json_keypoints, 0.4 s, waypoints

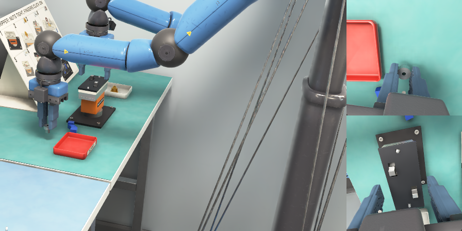R 559 0 1005, 0 0 -100, 100 -1 0, 70. L 620 211 913, -1 0 -100, 98 -18 -1, 20. Base. Camera 120 1462 1541, 11 -91 -39, -98 -17 12
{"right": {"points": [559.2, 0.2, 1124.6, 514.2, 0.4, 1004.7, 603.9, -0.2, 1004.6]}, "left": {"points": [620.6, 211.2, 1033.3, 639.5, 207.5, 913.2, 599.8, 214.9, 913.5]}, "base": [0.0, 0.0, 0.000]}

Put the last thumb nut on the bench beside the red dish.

{"right": {"points": [559.2, -0.3, 1124.7, 514.3, 0.1, 1004.8, 604.0, -0.5, 1004.7]}, "left": {"points": [623.5, 216.5, 1021.0, 632.7, 214.1, 900.9, 613.0, 219.2, 901.0]}}
